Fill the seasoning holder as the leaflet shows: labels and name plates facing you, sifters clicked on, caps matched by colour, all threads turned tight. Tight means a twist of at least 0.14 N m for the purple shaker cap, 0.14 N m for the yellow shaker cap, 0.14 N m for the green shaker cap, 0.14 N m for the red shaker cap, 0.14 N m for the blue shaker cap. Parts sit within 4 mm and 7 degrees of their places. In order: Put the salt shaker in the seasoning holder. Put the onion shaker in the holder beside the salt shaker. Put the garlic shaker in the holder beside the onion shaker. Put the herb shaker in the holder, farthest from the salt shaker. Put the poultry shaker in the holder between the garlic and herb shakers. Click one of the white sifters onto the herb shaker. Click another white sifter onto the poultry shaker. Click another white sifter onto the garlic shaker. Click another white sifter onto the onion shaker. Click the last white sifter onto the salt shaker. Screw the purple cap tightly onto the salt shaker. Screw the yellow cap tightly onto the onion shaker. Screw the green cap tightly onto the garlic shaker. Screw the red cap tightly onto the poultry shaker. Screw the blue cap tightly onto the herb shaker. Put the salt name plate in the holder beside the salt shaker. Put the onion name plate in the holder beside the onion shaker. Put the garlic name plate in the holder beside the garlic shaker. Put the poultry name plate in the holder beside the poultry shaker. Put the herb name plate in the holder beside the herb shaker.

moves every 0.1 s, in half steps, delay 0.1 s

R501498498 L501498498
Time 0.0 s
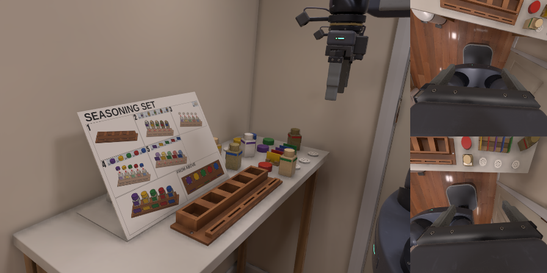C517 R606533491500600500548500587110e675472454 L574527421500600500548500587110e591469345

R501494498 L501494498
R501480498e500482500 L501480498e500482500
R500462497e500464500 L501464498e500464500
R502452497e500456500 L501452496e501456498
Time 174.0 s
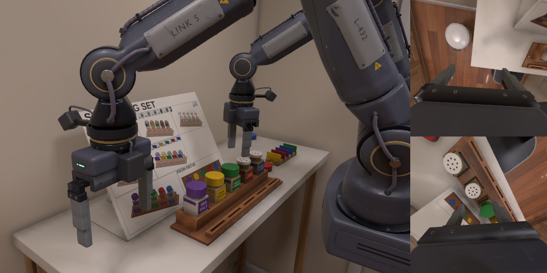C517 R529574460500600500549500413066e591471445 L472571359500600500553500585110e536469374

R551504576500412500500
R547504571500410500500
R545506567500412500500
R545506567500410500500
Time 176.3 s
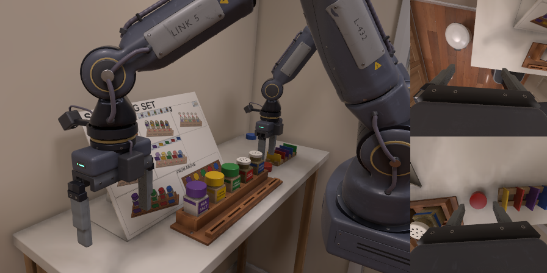C517 R558596506500600500560500580066e598470496 L472571359500600500553500585110e536469374

R500548500
R502540501
R504522501
hold
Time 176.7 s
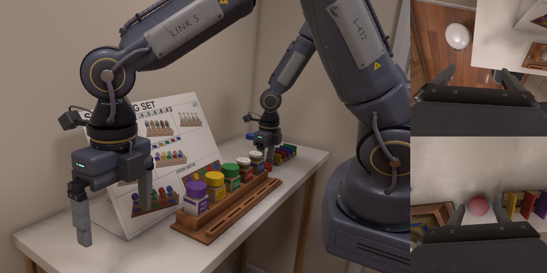C517 R557605506500600500560500580066e591476498 L472571359500600500553500585110e536469374

hold
R500498500500500500460
R500498500500500500460
R503498499500498500460
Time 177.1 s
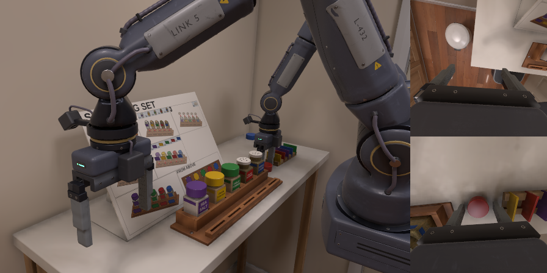C517 R557606506500600500560500580066e591476498 L472571359500600500553500585110e536469374

hold
hold
R502500501500500500460
R502500501500500500490
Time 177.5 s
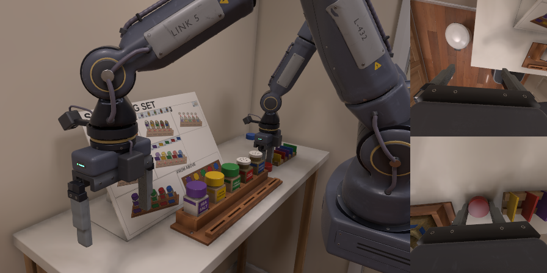C517 R558606506500600500559500581048e591476498 L472571359500600500553500585110e536469374

R503500499500500500490
R503500499500500500490
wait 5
R502466501
R501434498500494500500
R499418494500462500500
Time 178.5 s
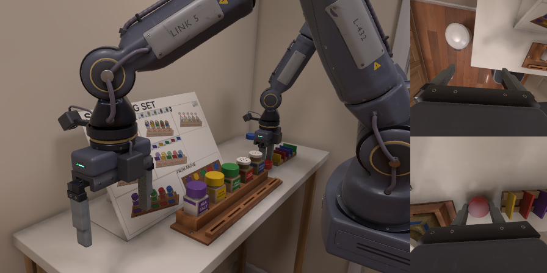C517 R557601506500600500559500581047e593475498 L471571359500600500553500585110e536469374

R495420490500428500500
R493430486500412500500
R491442480500408500500
R488456475500408500500
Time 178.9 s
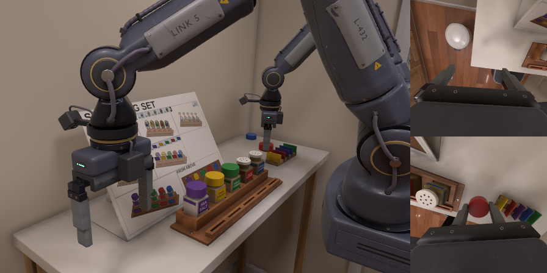C517 R556585503500600500508500600047e606467498 L472571359500600500553500585110e536469374

R484464470500408500500
R481472466500408500500
R479480463500406500500
R480488461500408500500
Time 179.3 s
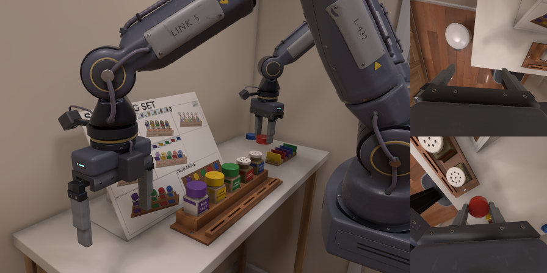C517 R552578496500600500442500582047e610466500 L472571359500600500553500585110e536469374

R480492461500408500500
R478494460497408501500
R478494460497408501500
R478494460499408502500
